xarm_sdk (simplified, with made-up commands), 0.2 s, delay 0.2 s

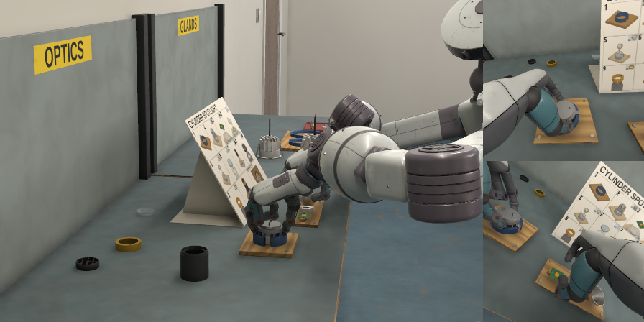R 596 42 54, 0 1 -100, 98 18 0, 21, tips 24 30 133, 25 87 135, 9 55 93. L 623 256 52, 17 -39 -90, -92 -40 0, 33, tips 22 -21 153, 22 -93 154, 9 -55 79. Base. Camera 149 1928 600, 30 -93 -22, -95 -31 1
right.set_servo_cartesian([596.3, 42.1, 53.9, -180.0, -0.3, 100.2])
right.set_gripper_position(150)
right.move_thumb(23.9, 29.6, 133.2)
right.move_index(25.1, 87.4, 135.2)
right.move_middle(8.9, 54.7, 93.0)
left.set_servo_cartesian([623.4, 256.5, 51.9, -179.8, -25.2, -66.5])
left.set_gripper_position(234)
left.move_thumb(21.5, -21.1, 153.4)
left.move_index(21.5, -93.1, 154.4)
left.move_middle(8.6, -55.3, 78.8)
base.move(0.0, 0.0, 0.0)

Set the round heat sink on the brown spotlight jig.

right.set_servo_cartesian([596.7, 43.3, 25.9, -179.9, -0.3, 100.2])
right.set_gripper_position(149)
right.move_thumb(23.8, 29.3, 133.0)
right.move_index(25.1, 86.4, 135.2)
right.move_middle(8.9, 54.7, 92.9)
left.set_servo_cartesian([623.3, 256.4, 51.9, -180.2, -25.2, -66.3])
left.set_gripper_position(243)
left.move_thumb(21.5, -19.9, 153.4)
left.move_index(21.5, -93.7, 154.9)
left.move_middle(8.6, -55.4, 78.8)
base.move(0.2, -0.1, 0.0)
